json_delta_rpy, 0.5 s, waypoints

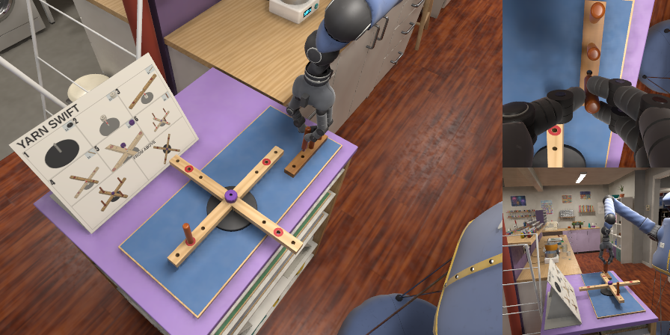R 641 -134 148, 1 1 -100, -100 10 0, 3, tips 0 -12 177, 15 10 177, -15 17 178. Camera 408 523 908, 31 -50 -81, -85 -53 0

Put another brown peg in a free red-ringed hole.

{"arm": {"position": {"x": 0.0, "y": 0.1, "z": 12.5}, "rotation": {"roll": -0.2, "pitch": 0.2, "yaw": 0.0}, "grip": 0.00, "thumb": {"thumb_x": 0.0, "thumb_y": 2.2, "thumb_z": -0.7}, "index": {"index_x": 0.0, "index_y": -0.7, "index_z": -0.1}, "middle": {"middle_x": 0.0, "middle_y": -3.3, "middle_z": -0.9}}}
